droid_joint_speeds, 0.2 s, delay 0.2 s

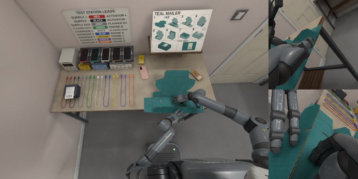R joints 44 42 -68 87 86 -43 -45, 538 -67 839, 2 -1 -100, 13 99 0, 40, tips 16 19 124, 26 76 125, 6 75 124, -15 76 121. L joints -8 26 -47 113 19 -40 -10, 388 -5 830, 12 -16 -98, -57 80 -20, 27, tips 58 -103 74, 33 -139 101, 6 -153 102, -22 -145 96. Torso joints 771. Base. Camera 191 300 1940, 41 2 -91, -2 -100 -3

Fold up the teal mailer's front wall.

[0.00, -0.01, 0.00, -0.02, 0.01, 0.00, -0.02, 0.61, 0.005, -0.002, -0.005, 0.001, -0.006, 0.002, 0.000, 0.000, 0.000, 0.000, 0.000, 0.000, 0.02, -0.01, 0.00, -0.03, 0.02, 0.01, -0.01, 0.73, 0.000, 0.000, 0.000, 0.000, 0.020, 0.020, 0.000, 0.000, 0.000, -0.001, -0.006, -0.008, 0.000, 0.000, 0.000, 0.00]
